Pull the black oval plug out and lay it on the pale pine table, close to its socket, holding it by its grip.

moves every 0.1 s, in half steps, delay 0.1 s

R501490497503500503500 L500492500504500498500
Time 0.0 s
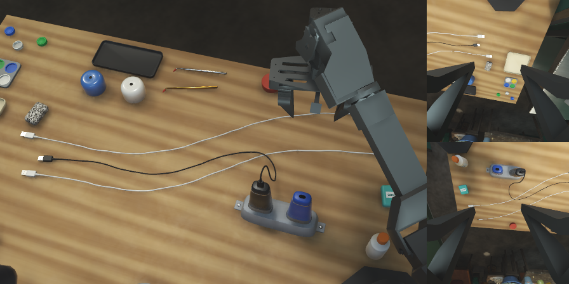C561 R525685364501600498401501516066 L338693394500600498401500517066

R500494496506496504500
R499498494510490507494
R499510487517478510500
R497522479524464515495
R491538471533452520500
R485554465540442526494
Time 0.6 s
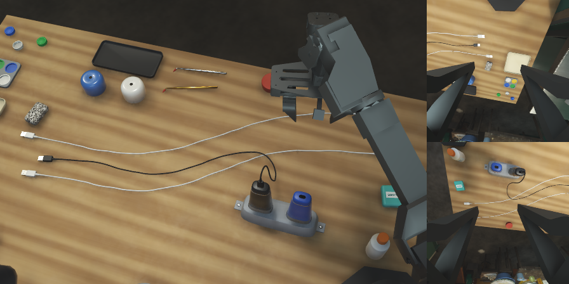C561 R525688363497600504400497507055 L338693394500600498401500517066

R478564461544436529500
R476572460546432530495
R471576460546432530500
R470578463546432530495
R470576467544434531500
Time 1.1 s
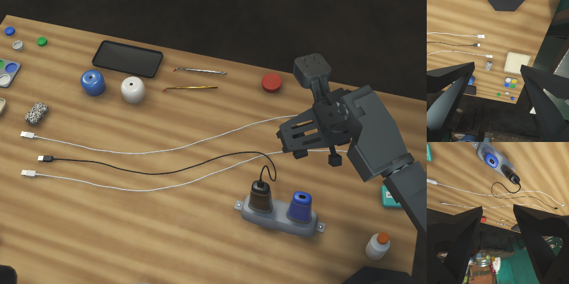C561 R521702356474594523409485461044 L338693394500600498401500517066

R469574474545436532494
R467568480543438533500
R465560485542438531497
R465548491538444531500
R468536497535450528500
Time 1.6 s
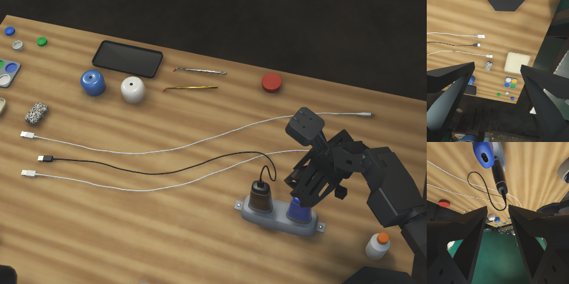C561 R514718351444578528443489419030 L338693394500600498401500517066

R473526503526462524500
R478516505519474518500
R485508505510486513500
R491500504506494508500
hold
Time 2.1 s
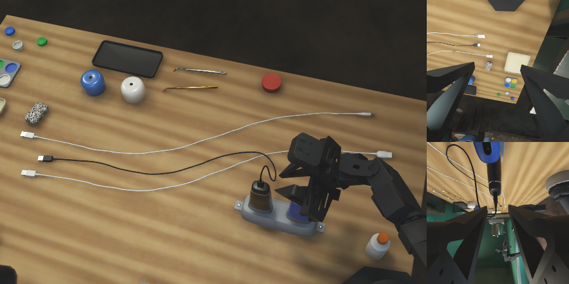C561 R509724350428565523469499405030 L338693394500600498401500517066

R500496504
hold
hold
R496500506
R491506509501500502500
R480514513499500503500
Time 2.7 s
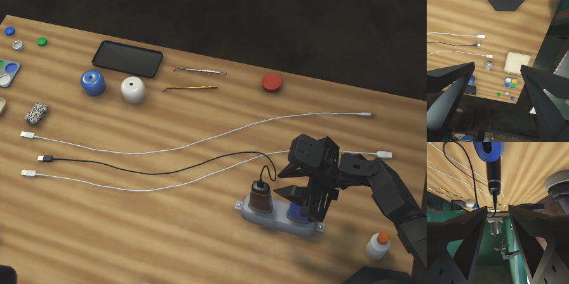C561 R509724350426564523470499405030 L338693394500600498401500517066

R470522516
R462528517
R459530516
R462528513
R469520509
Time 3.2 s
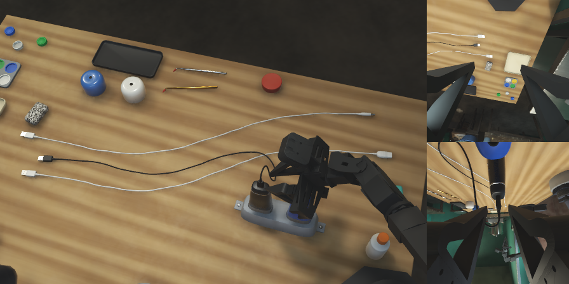C561 R504729353426564522470498405030 L338693394500600498401500517066

R479512507
hold
hold
R496496500501500502470
hold
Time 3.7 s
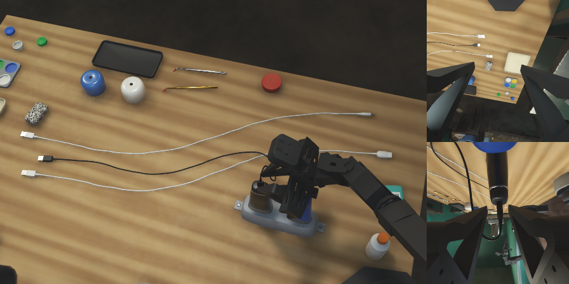C561 R501732355426564523469498405030 L338693394500600498401500517066

R495496498
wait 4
R498492505
R496488506
R494480511504502505500
R491470515507502506500
R490460517508502508500
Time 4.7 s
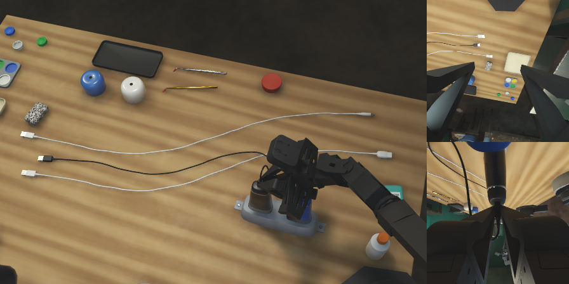C561 R500733354426564522470498405007 L338693394500600498401500517066

R489448520509502509500
R487436521
R486426524511504510500
R486422524
R486424524514504511500
R490448513
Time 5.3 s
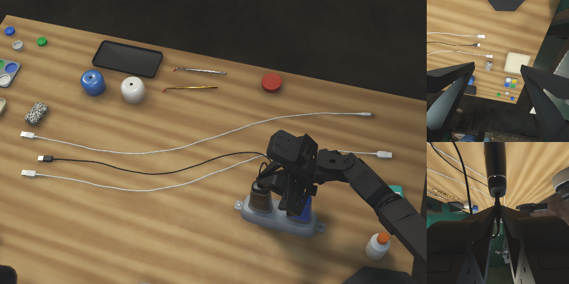C561 R500728356425562523469498405007 L338693394500600498401500517066

hold
hold
hold
R494476505
R490476502503500497500
R484476498500500489500
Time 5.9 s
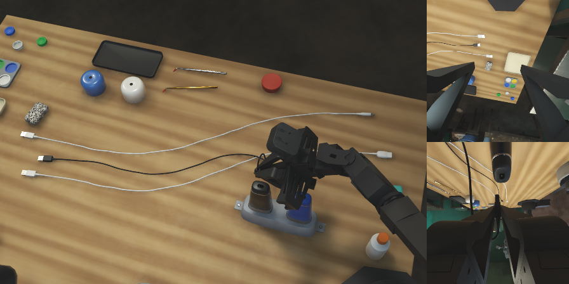C561 R499724357424561525469499405007 L338693394500600498401500517066

R473478493495498474500
R464482488491498460500
R456492485486498445500
R454502481483496433500
R455510483483496427500
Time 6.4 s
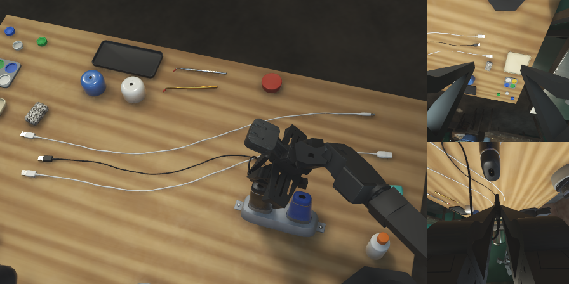C561 R495724354438576519466496406007 L338693394500600498401500517066

R457518482481498423500
R460528485479498424500
R462536484477500425500
R465546485477500425500
R467554484476500426500
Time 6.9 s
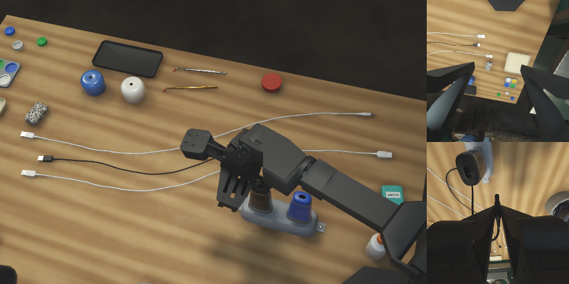C561 R488731350484599503465497406007 L338693394500600498401500517066

R468562483476500427500
R471568484478502431500
R473572488479502439500
R476576491483502448500
R480578494487500462500
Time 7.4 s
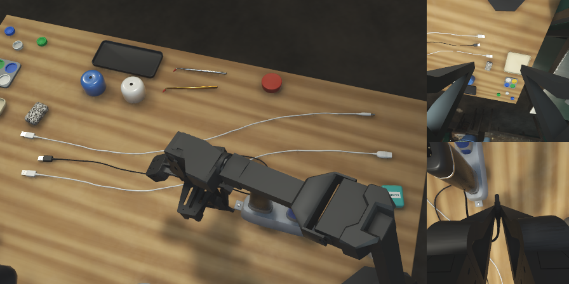C561 R483745346534593485463498407007 L338693394500600498401500517066

R483578497493500475500
R483572497496500486500
R484566498
R485556500
R485548500
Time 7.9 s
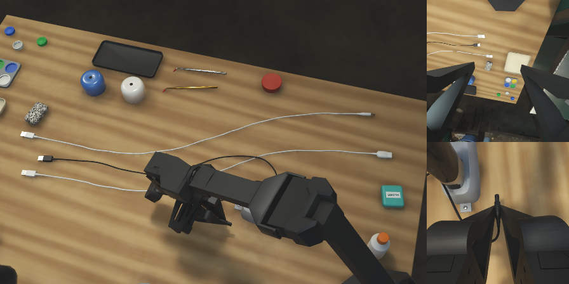C561 R481762345552583478463499407007 L338693394500600498401500517066

R488534499
R492522497
R494510496
hold
hold
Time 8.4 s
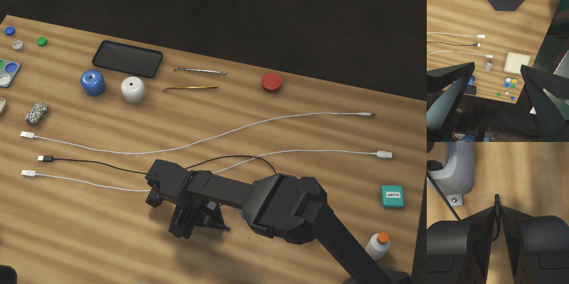C561 R480769345551583478462499407007 L338693394500600498401500517066

R495500498501500502515
R497496497501500502518
R497492497
R499486507503500503511
R501474513
R501460517505502502509
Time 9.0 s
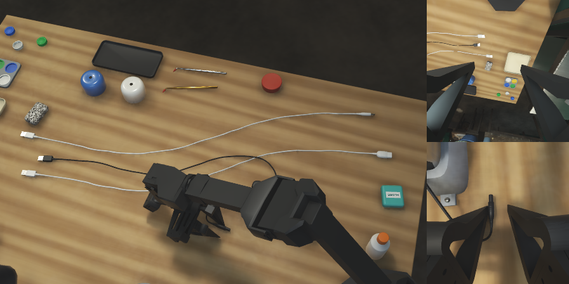C561 R479769343552583478463498407028 L338693394500600498401500517066

R497438519
R489416516504502505516
R479396516
R474384516506500508521
R472380515
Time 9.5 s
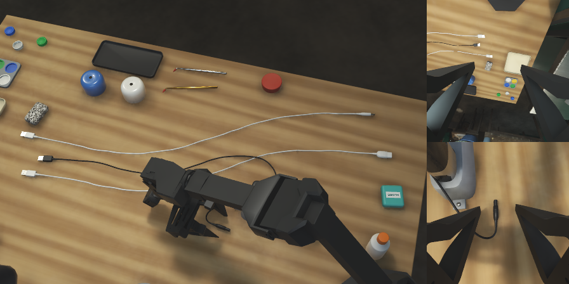C561 R480763344554581477463499407052 L338693394500600498401500517066

R470380516504500509500
R473392512
R476408511
R484432507
hold
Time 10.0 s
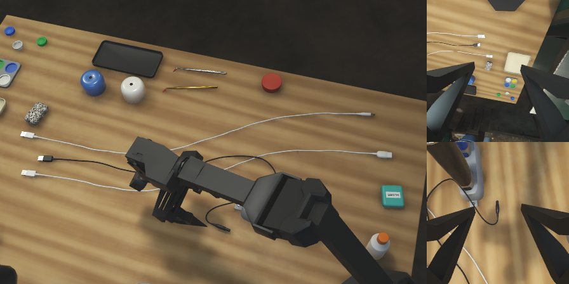C561 R476747346553582477462499407066 L338693394500600498401500517066

hold
R493470503
hold
hold
hold
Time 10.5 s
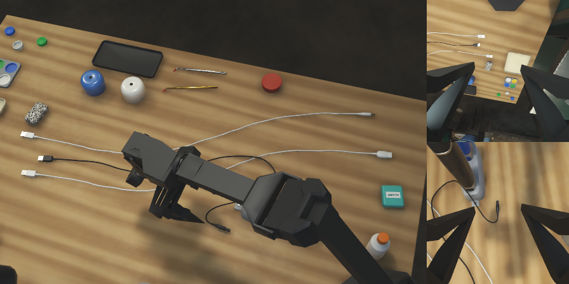C561 R475744347553582477462499407066 L338693394500600498401500517066

hold
hold
hold
hold
hold
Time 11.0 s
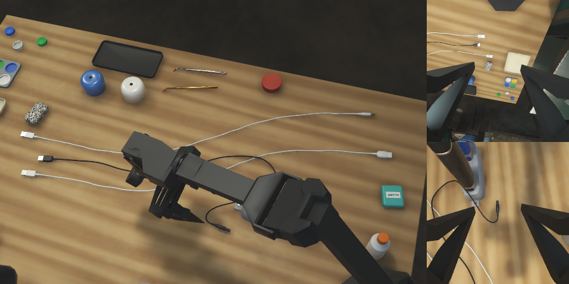C561 R475744347553582477462499407066 L338693394500600498401500517066

hold
hold
hold
hold
hold
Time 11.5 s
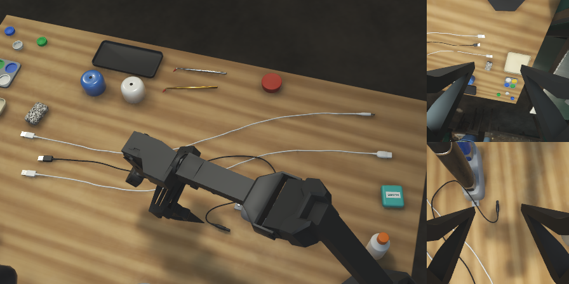C561 R475744347553582477462499407066 L338693394500600498401500517066

done
